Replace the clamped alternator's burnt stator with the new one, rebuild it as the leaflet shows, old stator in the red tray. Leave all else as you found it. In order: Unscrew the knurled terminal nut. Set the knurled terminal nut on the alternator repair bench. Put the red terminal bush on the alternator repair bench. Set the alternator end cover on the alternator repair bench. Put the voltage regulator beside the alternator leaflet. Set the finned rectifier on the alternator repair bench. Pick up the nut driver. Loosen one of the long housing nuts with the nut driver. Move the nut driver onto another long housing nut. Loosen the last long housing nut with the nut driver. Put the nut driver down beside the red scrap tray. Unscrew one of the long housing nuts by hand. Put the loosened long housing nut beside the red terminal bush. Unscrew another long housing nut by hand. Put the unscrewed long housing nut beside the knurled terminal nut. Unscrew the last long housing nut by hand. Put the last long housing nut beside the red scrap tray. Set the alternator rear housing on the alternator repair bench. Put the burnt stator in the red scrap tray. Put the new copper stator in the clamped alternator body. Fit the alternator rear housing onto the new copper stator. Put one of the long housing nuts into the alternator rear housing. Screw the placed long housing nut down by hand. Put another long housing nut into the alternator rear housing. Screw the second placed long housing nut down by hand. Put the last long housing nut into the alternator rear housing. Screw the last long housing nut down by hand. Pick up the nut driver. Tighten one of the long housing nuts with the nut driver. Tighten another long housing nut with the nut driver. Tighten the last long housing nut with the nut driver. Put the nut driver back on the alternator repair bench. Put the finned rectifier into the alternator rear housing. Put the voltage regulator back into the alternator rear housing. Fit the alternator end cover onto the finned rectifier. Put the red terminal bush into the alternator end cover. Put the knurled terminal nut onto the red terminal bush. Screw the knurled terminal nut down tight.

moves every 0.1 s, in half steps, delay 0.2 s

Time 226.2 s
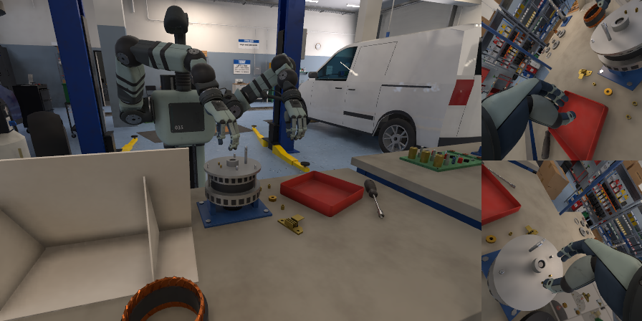C519 R490543412500600501558501418048t513509605i520570606m505570605r492534555e413480460 L542543446499600500481500598021t513477604i518443605m504444605r489444602e547489538

L504480499
R496498503500500500500
L498498502
hold
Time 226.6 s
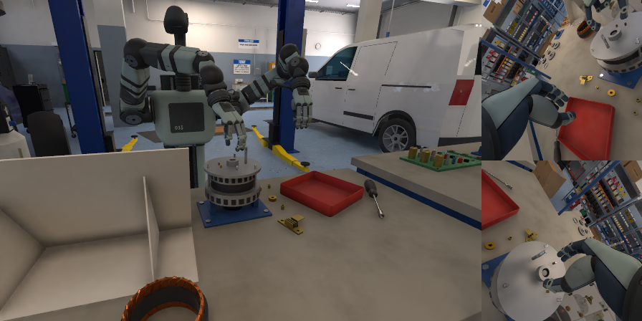C519 R493543413500600500555500417048t513509605i520570606m505570605r492534555e417481461 L545535445499600500494500600021t513477604i518443605m504444605r489444602e548490537

hold
hold
R494498499 L494498501
R492498500 L492498500
R494498499
